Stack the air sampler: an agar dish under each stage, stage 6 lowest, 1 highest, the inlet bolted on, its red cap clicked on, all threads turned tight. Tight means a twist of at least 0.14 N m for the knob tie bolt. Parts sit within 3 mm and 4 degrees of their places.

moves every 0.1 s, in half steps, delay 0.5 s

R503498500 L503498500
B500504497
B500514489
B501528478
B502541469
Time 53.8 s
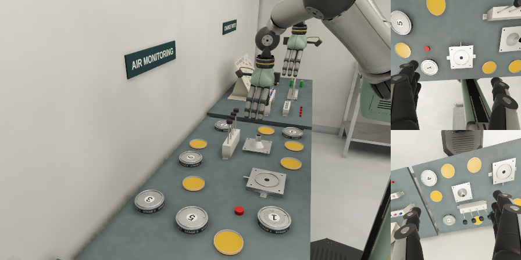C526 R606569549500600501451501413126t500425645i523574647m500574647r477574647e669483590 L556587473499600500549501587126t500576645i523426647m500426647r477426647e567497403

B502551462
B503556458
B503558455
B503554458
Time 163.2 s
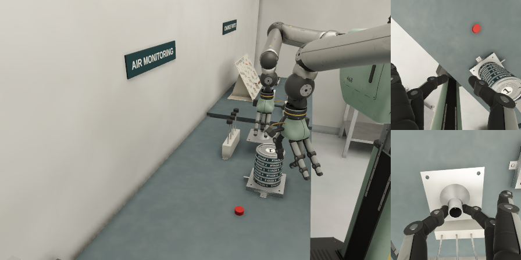C526 R578635542499600500466500406018t500480644i523584643m500517646r477584643e601537607 L570611429500600500462500592037t500533645i523399630m500477646r477399631e598513365

R475448407498502499500e460460419 Li500496496r500496496
R477464401r500498501e458472412 Li500496496r500496496
R478476394e456482402
R479488396500502500500e460492400
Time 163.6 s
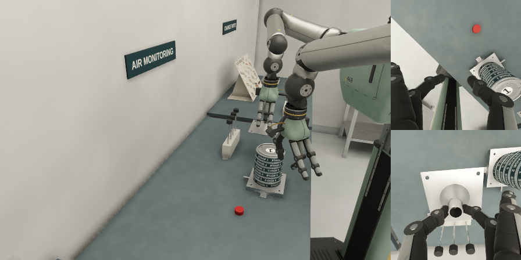C526 R575615525499600501465501406018t500481644i523588641m500517646r477581644e591517590 L570611429500600500461500592040t500530645i523401632m500473646r477401632e598513365

R480498401e464500404
R478506413e471506415 Li500496496r500496496
R482510434499502502500e479510434
R487510453e485512452
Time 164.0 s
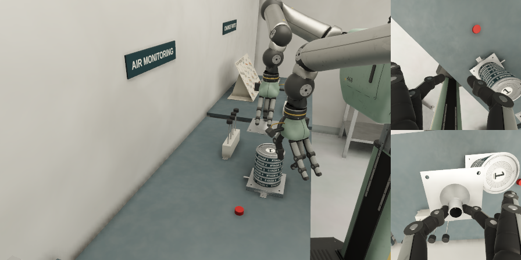C526 R569607503500600501464501407018t500481644i523589640m500517646r477579645e582510571 L570611428500600500461500592039t500530645i523401632m500473646r477401633e598513365

R493506474e491508472 Li500496496
R498502490e497504487 Lr500496496
hold
L503498503i500496496
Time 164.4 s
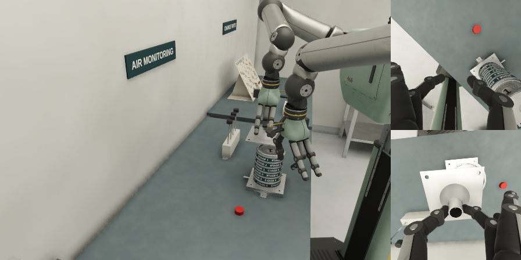C526 R565608486500600501463501407018t500481644i523589640m500517646r477579645e576510555 L570611428500600500461500592039t500530645i523401633m500473646r477401633e598513365

hold
Lr500496496
hold
R502496504 L502498504i500496496
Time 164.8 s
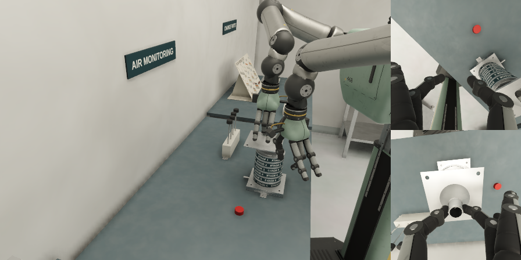C526 R563610480499600501462501407018t500481644i523589640m500517646r477579645e574511548 L570611428500600500461500592039t500530645i523402633m500473646r477402633e598513365

R503496505
Lr500496496
L503498503i500494494
hold
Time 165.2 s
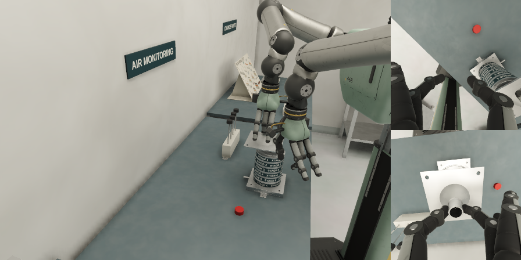C526 R563609480499600501462501407018t500481644i523589640m500517646r477579645e574511548 L570611428500600500461500592039t500530645i523402633m500473646r477402633e599513365

R504498501
R514500496494498501500 Li500496496r500496496
R523504490492496501500
R529508490494496501500
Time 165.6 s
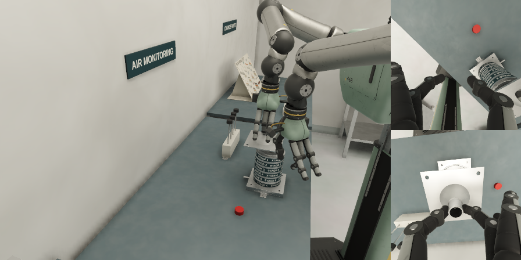C526 R563609481499600501462501407018t500481644i523589640m500517646r477579645e575511549 L570611428500600500461500592039t500530645i523402633m500473646r477402633e598513365

R530510488
R519510492
R507510498 Li500496496r500496496
R502508501
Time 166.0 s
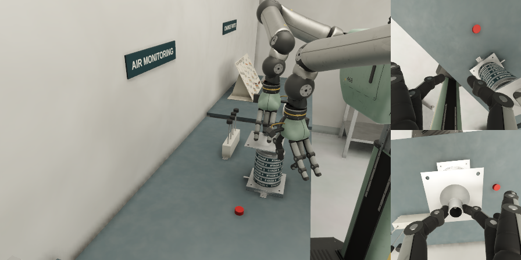C526 R565610479499600498464498407018t500481644i523589640m500517646r477579645e574512550 L570611428500600500461500592039t500530645i523401633m500473646r477403634e598513365

R502508504
R502508504
R503508503 Li500496496r500496497
hold
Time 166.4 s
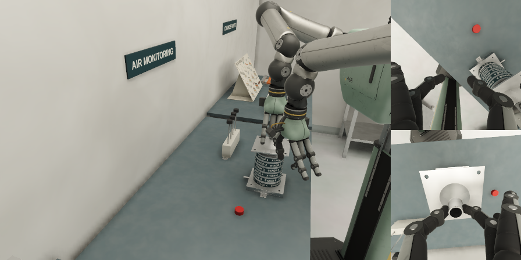C526 R569613477499600497464497407018t500481644i523589640m500517646r477579645e573514549 L570611428500600500461500592039t500530645i523402633m500473646r477403634e598513365

R503500503
Lr500496496
Li500496496r500496497
R502502501t500522490m500464480
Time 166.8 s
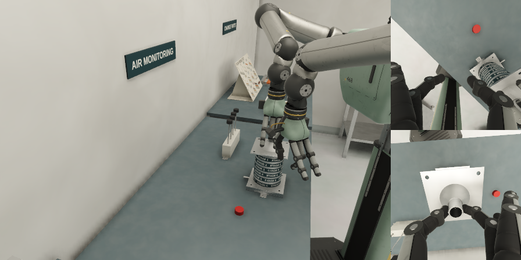C526 R569615478499600497464497407018t500481644i523589640m500517646r477579645e573516548 L570611428500600500461500592039t500530645i523402633m500473646r477403634e598513365

R502500501t500508497m500486495
Rt500499500m500500501
Rm500501500 Li500496496
R503498503
R503490503t500499500m500500499
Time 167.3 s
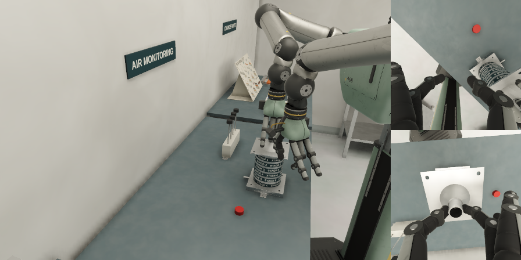C526 R569615478499600497464497407018t500481644i523589640m500517646r477579645e573516548 L570611428500600500461500592039t500530645i523402633m500473646r477399631e598513365

R502480501t500497500m500501499
R502472501t500492500i500505497m500507499r500508496
R502464504499498502500t500487501i500506496m500512500r500514492e511476506 Li500496496
R498460512500486500500t500487501i500511491m500513500r500514492e516470513
R490454522502470501500t500492501i500509493m500508501r500512492
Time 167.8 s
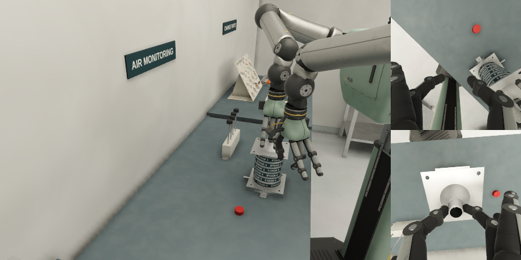C526 R569615478499600497464497407023t500479644i523589640m500520647r477579645e573516548 L570611428500600500461500592039t500530645i523403634m500473646r477397629e598513365

R480452540502454501500i500509493m500504500r500509493
R470454556502442501500 Li500496497
R463468571502436501500
R461486577502436501500i500502498r500504496e526484554
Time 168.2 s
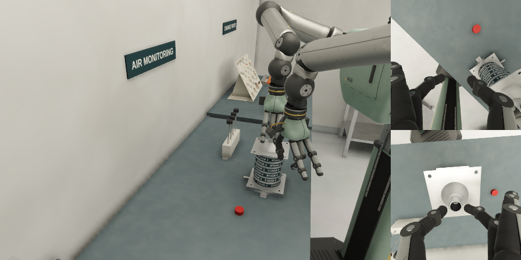C526 R569609478498600497466496406038t500471644i523592638m500527646r477588641e575510550 L570611428500600500461500592039t500530645i523403634m500473646r477397629e598513365

R461502579502434501500r500504497e521492550 Li500496496
R460514578500434503500e516502547 Li500496497
R458522577500432503500i500503497
R458526574502432501500r500504497
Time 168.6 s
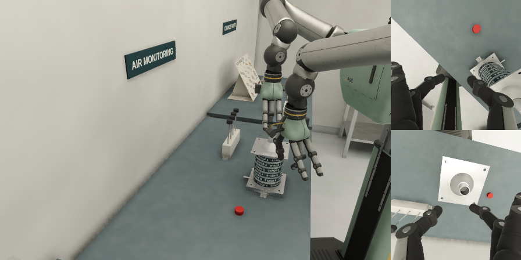C526 R563599487499600498502498400049t500466645i523601631m500533646r477596635e580505560 L570611428500600500461500592039t500530645i523402634m500473646r477397629e598513365

R458528574503432503500r500504496
R458530571503434503500
R458532571502436501500
R461534571502436501500e500528526
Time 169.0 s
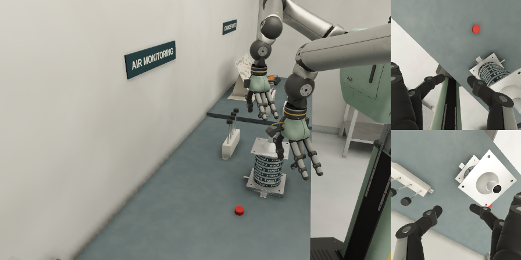C526 R555600502499600498543498410049t500466645i523600631m500533646r477597634e584504569 L570611429500600500461500592039t500530645i523400632m500473646r477397629e598513365

R468530564500442503500e499534527
R473528558500448503500e499536527
R483520543502462501500e497526516
R490512528502474501500e498512506
